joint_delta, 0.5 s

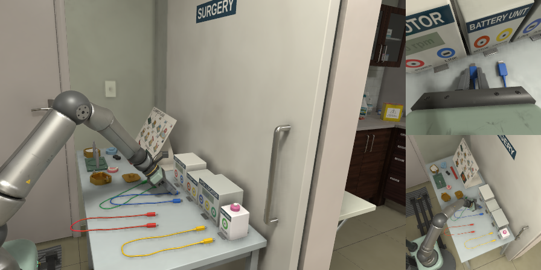R joints -21 36 13 99 -76 38 -74, 642 233 19, 65 -19 -73, -28 -96 0, 17. Torso joints 387. Camera 232 -765 549, 46 85 -25, 88 -46 5

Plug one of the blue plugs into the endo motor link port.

R535469535496517442373483
